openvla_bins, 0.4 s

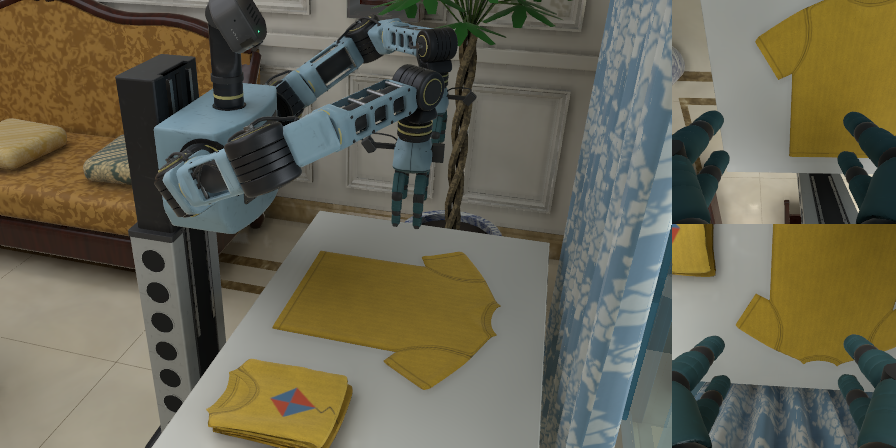R 134 -33 1231, -1 88 47, 21 -46 86, 93, tips 19 -54 131, 19 55 132, -19 55 132, -19 -55 132. L 207 -176 1504, 0 88 47, -28 46 -85, 93, tips 19 54 131, 19 -55 131, -19 -55 131, -19 55 131. Base. Camera 1623, 0 -88 -47

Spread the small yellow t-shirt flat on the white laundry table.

130 143 122 128 85 105 139 128 141 128 128 116 128 128 116 128 128 140 128 101 148 115 128 128 128 143 128 116 128 128 139 128 128 139 128 128 117 128 128 128 128
